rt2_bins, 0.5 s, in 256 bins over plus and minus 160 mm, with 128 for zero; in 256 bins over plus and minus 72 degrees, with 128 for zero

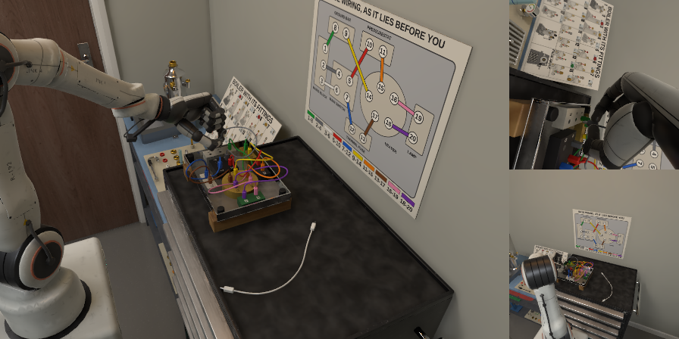R 568 268 101, 61 -52 -60, 65 76 0, 0, tips 24 53 154, 26 79 156, 9 64 89, -14 61 79, -31 60 72. Base. Camera 238 -651 740, 34 72 -60, 91 -42 0

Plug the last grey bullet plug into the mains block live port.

0 128 129 118 128 128 128 255 129 132 126 129 124 126 128 128 127 128 128 129 127 128 128 128 128 128
